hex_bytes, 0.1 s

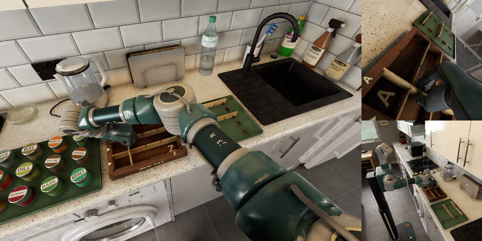R -214 560 374, 3 100 1, 93 -3 36, 1, tips 15 40 124, 24 56 125, 6 56 125, -10 43 57, -22 42 52. Base. Head -20 49. Camera 1508, 0 75 66, 100 0 0

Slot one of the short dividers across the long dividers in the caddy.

80980181A800800800FFE800800800800800800800800800800800800800800800800800800800800
